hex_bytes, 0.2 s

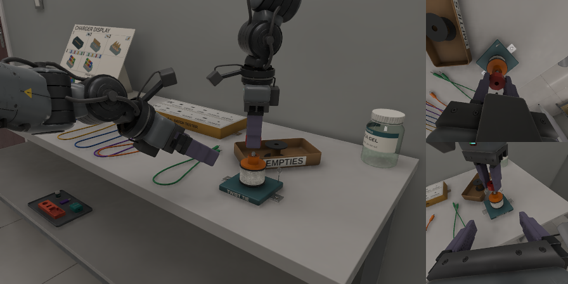R -30 252 604, 69 56 47, 56 0 -83, 94. L 91 265 690, 0 100 0, -7 0 -100, 33. Base. Camera 1337, 1 37 93, 100 -2 0

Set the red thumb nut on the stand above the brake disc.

7FE8037FE80080080000781E810862800800800FF0800800800
